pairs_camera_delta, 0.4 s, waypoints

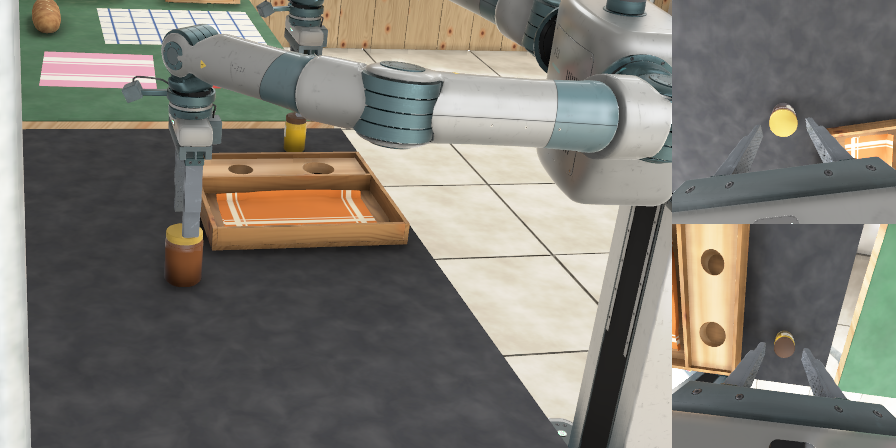R -76 -241 2246, -9 90 42, -26 -43 87, 68. L -227 -12 1701, -9 90 42, -25 -43 87, 81. Base. Camera 835, 9 -90 -42

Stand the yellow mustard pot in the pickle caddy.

R: position x=-6 y=+42 z=+20 rotation rx=+0.3 ry=-0.1 rz=+0.3 grip=-6 | L: position x=-7 y=+48 z=+21 rotation rx=+0.0 ry=+0.0 rz=+0.1 grip=-5 | base forward=+0 left=+0 turn_left=+0.0
